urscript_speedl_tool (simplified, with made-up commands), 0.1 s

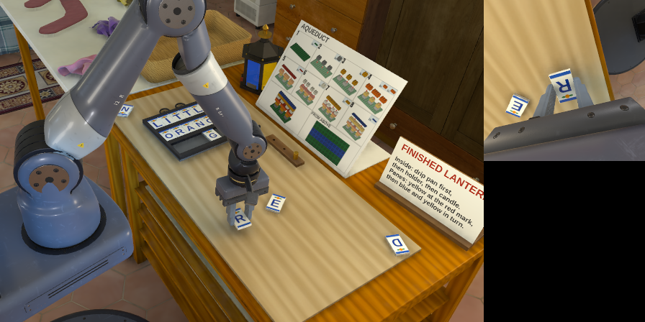R 47 827 799, -1 100 0, -88 -1 -47, 34. Base. Camera 878, 4 64 77, 100 -6 0

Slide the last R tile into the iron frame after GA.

speedl(in_tool([-0.176, -0.096, -0.066, 0.01, 0.01, -0.09]), a=5)
rq_move(255)
set_base([0.000, 0.000, 0.00])
